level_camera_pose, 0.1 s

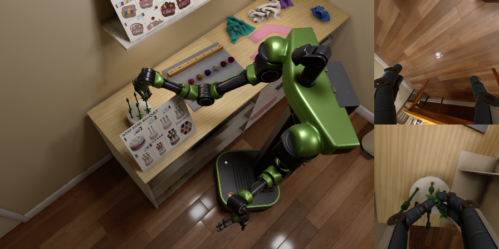R -239 1337 886, 6 100 -4, 83 -7 -55, 3, tips 0 -12 142, 12 8 145, -12 7 145. L 249 1563 190, -30 88 -37, 94 33 2, 126, tips 0 75 145, 12 -74 147, -12 -74 147. Base. Camera 2367, 1 88 47, 100 -1 0
R440834472506600496583493445003t500500500i500500500m500500500 L562891297470588463594533502126t500500500i500500500m500500500 B500500500

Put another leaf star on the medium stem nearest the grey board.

R440835473506600496583493445000t500514494i500487493m500486494 L562891298470588463594533502126
